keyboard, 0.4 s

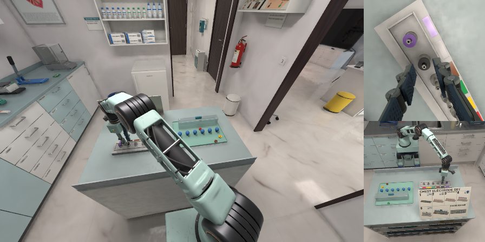R -363 632 494, 0 100 0, 12 0 99, 33. Base. Camera 1571, 0 68 73, 100 0 0

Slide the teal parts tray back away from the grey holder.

> d75 r17 w6 q1 z4
